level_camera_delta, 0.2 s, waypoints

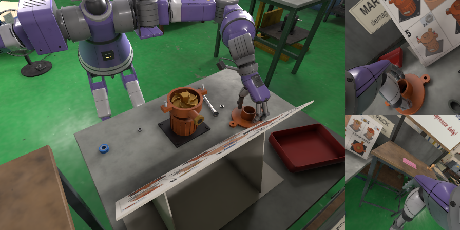R -568 333 357, 0 100 0, 36 0 -93, 96, tips 15 -12 123, 21 106 124, 4 106 125, -13 107 122. L 255 519 520, 0 100 0, -55 0 84, 60, tips 15 -9 125, 24 -84 126, 7 -84 125, -10 -42 60. Base. Camera 550, -1 71 70, 100 2 0

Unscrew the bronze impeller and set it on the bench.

R500500500 L500500500500500500501t500500500i500499500m500499500r500501505 B500500500
